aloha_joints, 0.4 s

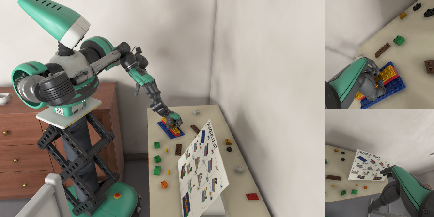R joints 112 21 -85 111 -108 94 -92, 426 39 1137, 0 -1 -100, 100 0 0, 96, tips 15 -12 123, 21 106 124, 4 106 125, -13 107 122, -28 104 102. L joints 23 65 -55 110 16 -84 106, 382 382 751, -8 8 -99, -56 -83 -2, 8, tips 17 -30 106, 19 -62 107, 6 -45 63, -10 -43 56, -22 -42 51. Torso joints 291. Base. Camera 1018 -864 1700, -43 75 -50, 87 48 -2
[0.396, 1.133, -0.968, 1.915, 0.287, -1.457, 1.844, 0.08, 0.017, -0.030, 0.106, 0.019, -0.062, 0.107, 0.006, -0.045, 0.063, -0.010, -0.043, 0.056, -0.022, -0.042, 0.051, 1.947, 0.374, -1.489, 1.937, -1.887, 1.646, -1.608, 1.00, 0.015, -0.012, 0.123, 0.021, 0.106, 0.124, 0.004, 0.106, 0.125, -0.013, 0.107, 0.122, -0.028, 0.104, 0.102, 0.291, 0.000, 0.000, 0.000]

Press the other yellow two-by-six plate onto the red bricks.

[0.390, 1.102, -0.981, 1.859, 0.272, -1.422, 1.840, 0.00, 0.018, -0.035, 0.104, 0.020, -0.053, 0.104, 0.006, -0.045, 0.063, -0.011, -0.044, 0.056, -0.022, -0.042, 0.051, 1.946, 0.363, -1.491, 1.919, -1.888, 1.644, -1.616, 1.00, 0.015, -0.012, 0.123, 0.021, 0.106, 0.124, 0.004, 0.106, 0.125, -0.013, 0.107, 0.122, -0.028, 0.104, 0.102, 0.290, 0.000, 0.000, 0.000]
